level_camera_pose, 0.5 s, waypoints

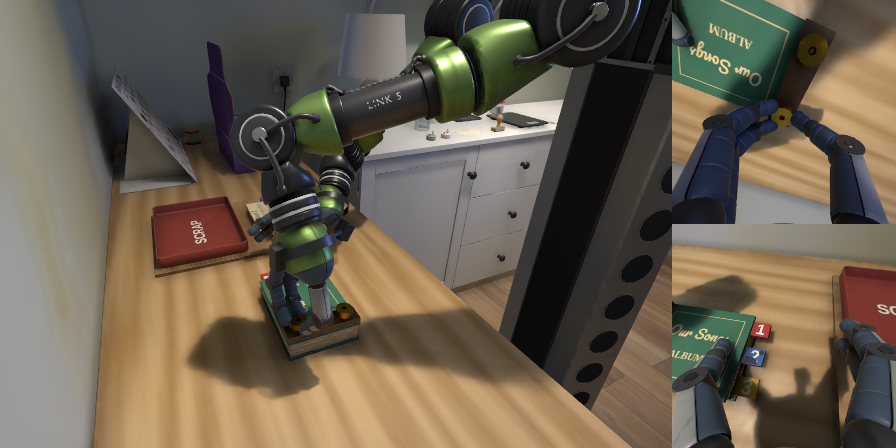R -98 371 588, -69 56 -46, -60 -9 80, 120, tips 0 -69 146, 12 68 147, -12 68 147. L -43 364 406, -6 100 5, 64 8 -76, 12, tips 0 15 144, 12 -15 146, -12 -13 145. Base. Camera 423, 1 47 88, 100 -2 0
R476593397431556454440491580120t500500500i500500500m500500500 L489591351494600505564508424012t500500500i500500500m500500500 B500500500

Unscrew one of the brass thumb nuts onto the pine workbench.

R476595398430557457441486579116t500503501 L489591352493600497594508534000t500483493i500512495m500510496
